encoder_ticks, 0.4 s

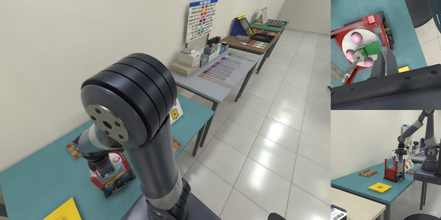R joints -16 14 120 0 46 118, 331 75 969, 0 0 -100, -98 21 0, 7. Torso joints 531. Base. Camera -6 92 1560, 47 -54 -70, -75 -66 0
1871,2208,3410,2046,2575,3388,7,531,0,0,2048

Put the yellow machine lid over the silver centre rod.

1870,2196,3406,2046,2590,3390,15,531,0,0,2048
